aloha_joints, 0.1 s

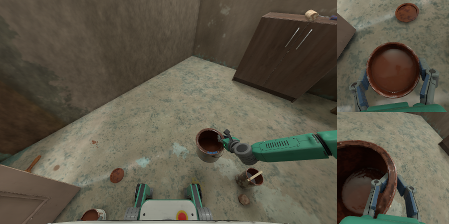R joints 71 51 48 105 -20 51 113, 487 -341 365, 77 7 -64, 21 -96 15, 9. L joints -23 44 121 71 -70 38 143, 78 458 102, 56 12 -82, 21 -98 0, 104. Torso joints 16. Base. Head 0 48. Camera 120 0 1018, 67 0 -75, 0 -100 0
[-0.410, 0.767, 2.118, 1.231, -1.217, 0.657, 2.492, 0.90, 1.235, 0.889, 0.836, 1.837, -0.344, 0.885, 1.971, 0.08, 0.016, 0.000, 0.000, 0.000, 0.002, 0.839]

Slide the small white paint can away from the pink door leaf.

[-0.406, 0.751, 2.101, 1.256, -1.199, 0.673, 2.428, 0.83, 1.240, 0.904, 0.840, 1.847, -0.352, 0.864, 1.986, 0.01, 0.017, 0.000, 0.000, 0.000, 0.003, 0.839]
